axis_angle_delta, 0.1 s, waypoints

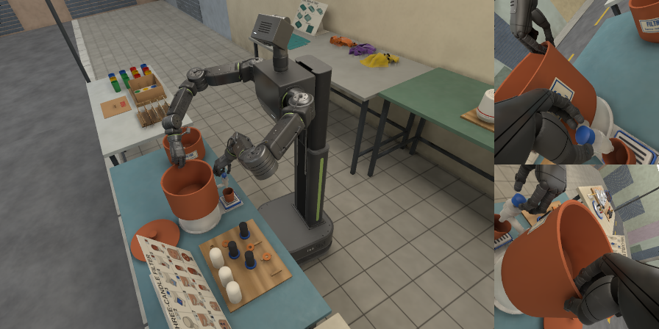R 583 -17 984, 29 3 -96, -10 99 0, 0, tips 13 31 103, 19 44 104, 5 43 105, -8 35 47, -18 35 42. L 406 67 924, 1 1 -100, -97 25 -1, 28, tips 13 -19 104, 20 -60 105, 5 -61 106, -9 -34 54, -18 -33 48. Base. Camera 589 1078 1858, -22 -72 -66, -92 38 -11

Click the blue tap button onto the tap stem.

right position: 0.0 0.0 0.1; rotation: 0.92 0.10 -0.37 0.3; gripper: 0.0; thumb: 0.7 4.5 -3.8; index: -0.6 -2.3 -1.5; middle: -0.3 -2.4 -1.9; ring: 0.0 -0.1 0.1; little: 0.0 0.0 0.0
left position: 0.0 0.0 0.9; rotation: -0.60 0.78 -0.16 0.4; gripper: 2.8; thumb: -0.1 0.0 0.0; index: 0.0 0.0 0.0; middle: 0.0 0.1 0.0; ring: 0.0 0.0 0.1; little: 0.1 0.0 0.0
base: 0.0 0.0 0.0
